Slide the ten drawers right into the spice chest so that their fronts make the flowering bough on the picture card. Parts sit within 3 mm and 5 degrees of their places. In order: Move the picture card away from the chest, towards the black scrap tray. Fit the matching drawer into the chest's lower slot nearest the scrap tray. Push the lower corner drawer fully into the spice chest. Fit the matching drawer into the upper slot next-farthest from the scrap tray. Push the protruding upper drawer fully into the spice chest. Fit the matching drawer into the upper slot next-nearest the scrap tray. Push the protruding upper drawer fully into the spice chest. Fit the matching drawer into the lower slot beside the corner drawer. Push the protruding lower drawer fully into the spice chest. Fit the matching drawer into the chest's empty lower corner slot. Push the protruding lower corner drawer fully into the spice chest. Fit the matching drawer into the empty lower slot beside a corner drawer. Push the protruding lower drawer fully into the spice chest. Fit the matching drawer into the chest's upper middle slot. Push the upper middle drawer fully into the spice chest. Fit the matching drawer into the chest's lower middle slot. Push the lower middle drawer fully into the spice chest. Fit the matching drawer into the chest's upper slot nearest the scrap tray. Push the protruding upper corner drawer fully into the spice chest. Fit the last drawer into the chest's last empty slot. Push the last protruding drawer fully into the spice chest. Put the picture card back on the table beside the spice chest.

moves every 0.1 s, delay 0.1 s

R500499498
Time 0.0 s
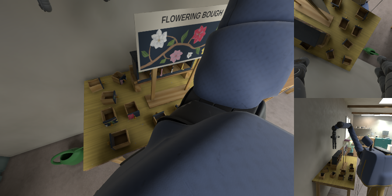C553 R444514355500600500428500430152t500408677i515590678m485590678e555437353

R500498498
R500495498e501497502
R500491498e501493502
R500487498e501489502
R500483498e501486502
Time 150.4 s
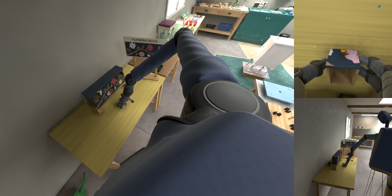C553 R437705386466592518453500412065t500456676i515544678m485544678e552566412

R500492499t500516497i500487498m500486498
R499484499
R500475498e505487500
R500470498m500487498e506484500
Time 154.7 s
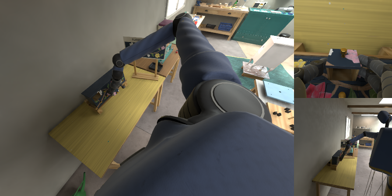C553 R419676404465592518452499412065t500456676i515543678m485543678e546550413

hold
hold
Rt500510499i500492499m500492499
Rt500503500i500497500m500497500
Rt500499500i500501500m500501500
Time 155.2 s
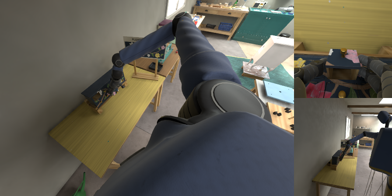C553 R418676404464592518452499412065t500455677i515543678m485543678e545550413

Rt500498500i500502500m500502500
Rt500497500i500504500m500504500
R500498499t500496500i500505500m500504500
Rt500496500m500504500
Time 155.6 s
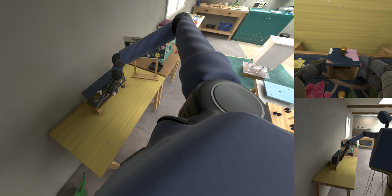C553 R418676404464592518452499412071t500452677i515546678m485546678e545550413

hold
R501499498
R506499495
R512500492500500499500
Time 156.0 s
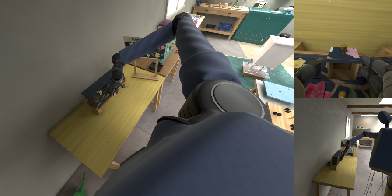C553 R419676404464592518452499412077t500449677i515549678m485549678e545550413

R521503488499500497500
R528507486499500496500
R533509492499500497500e522501498
R534508500499500497500
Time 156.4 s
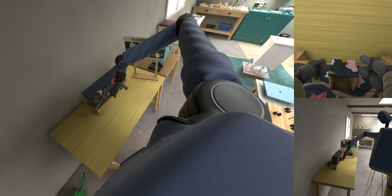C553 R429679399468593517452500412077t500449677i515549678m485549678e550551413

R527506511
R519506517
R507503517
R496500514
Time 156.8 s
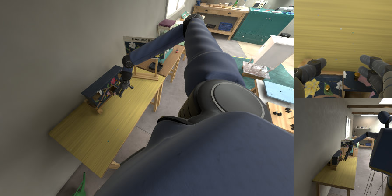C553 R439682405470594516452500412077t500449677i515549678m485549678e560551411

R486496511
R481493510
R479492510m500501500e481495504
R480493509
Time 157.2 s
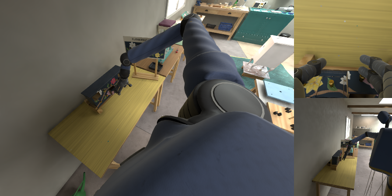C553 R434681410470594516452500412077t500449677i515549678m485549678e557551412

R484495507
R489497505
R492498503
R495498501
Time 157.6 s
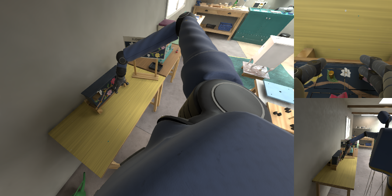C553 R427679414470594516452500412078t500449677i515549678m485550678e550549413

R501498498
R505498496
R505499495500500500500
R503499497
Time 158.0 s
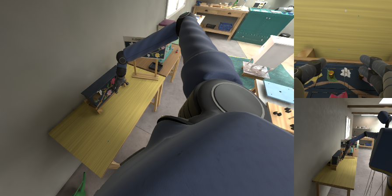C553 R428679414470594516453500412078t500449677i515549678m485550678e550550412

hold
hold
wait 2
R510493495t500492500i500509500m500508500
R519486494t500489500i500511500m500510500
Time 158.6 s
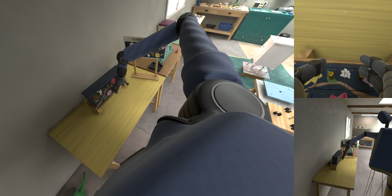C553 R429679413470594516453500412078t500449677i515549678m485550678e551550412

R522471499500499499500t500491500e527488495
R520457508499498499500e528479494
R515447516499498499500e523478494
R510443521499498498500e520476494
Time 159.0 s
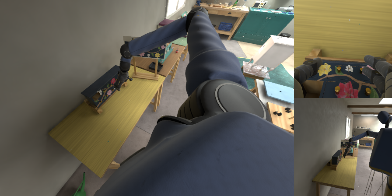C553 R437666415470594515454500411098t500439677i515559678m485559678e562544410

R505442527499498497500
R499445531499498497500
R488452537499497497500
R478461543499497497500e471481504
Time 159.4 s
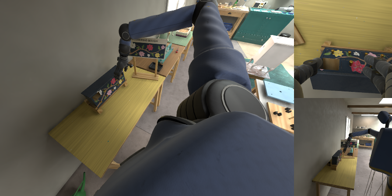C553 R439643428472595513457499410098t500439677i515560678m485559678e568535408

R468472546499497497500e457482506
R462481548499497497500e447488507
R461490548499497497500e443494506
R462495549500497498500e440497504
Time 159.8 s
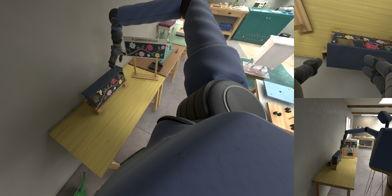C553 R425633448476597508462498408098t500439677i515560678m485559678e551528410

R463500549501498498500e438502502
R464505549501498498500e432508500
R466514548501498498500e429514497
R467522546501498499500e427522494
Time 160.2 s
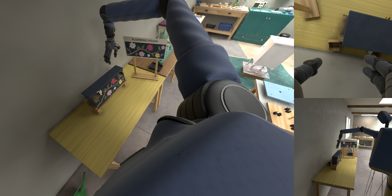C553 R409635470479598505466497406098t500439677i515560678m485560678e525527411

R472534539501498499500e429530491
R478545532502498498500
R486554521502498498500
R494559510
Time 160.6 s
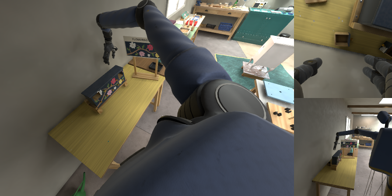C553 R399648485481598503468497405098t500439677i515560678m485560678e496537407

R501563502502499499500
R503561497501499499500
R504555494501499499500
R503546494
